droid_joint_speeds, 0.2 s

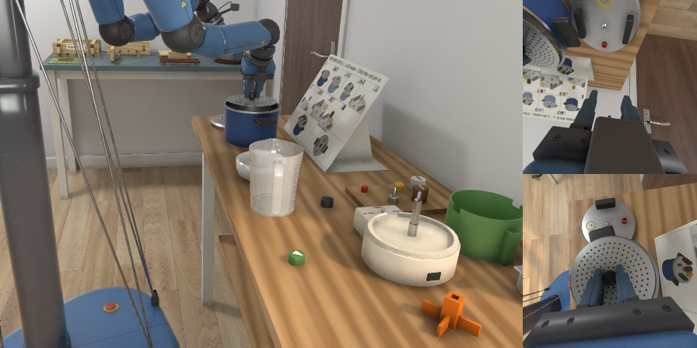R joints -25 25 69 25 -77 122, 553 109 157, 7 49 -87, 99 -15 0, 25. L joints 20 10 102 22 -81 145, 596 319 241, 59 -18 -79, 30 95 0, 45. Torso joints 839. Base. Camera -113 -1240 488, 43 82 -37, 89 -45 5

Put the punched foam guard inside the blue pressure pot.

[0.03, 0.01, -0.17, 0.02, 0.13, -0.09, 1.00, 0.00, 0.00, 0.00, 0.00, 0.00, 0.00, 0.53, 0.000, 0.000, 0.000, 0.00]
